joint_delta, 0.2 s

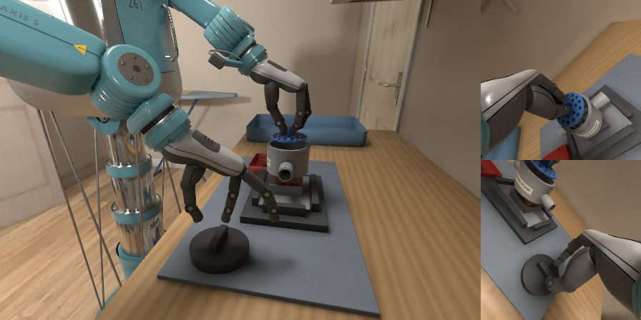R joints 26 67 -67 112 18 -37 57, 377 -301 80, 0 0 -100, 97 24 0, 63, tips 16 12 122, 16 54 126, 5 127 121. L joints 58 -5 -87 79 12 -84 86, 464 -105 170, 13 0 -99, -99 1 -13, 1, tips 15 -38 124, 21 -54 125, 4 -54 125. Torso joints 475. Base. Camera 488 -627 298, -22 91 -35, 97 23 -2

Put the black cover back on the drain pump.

R500500500500500500500533t499471498i500552496m500502494 L500500500500500500500499t502481493i499513494m501507497 B500500500
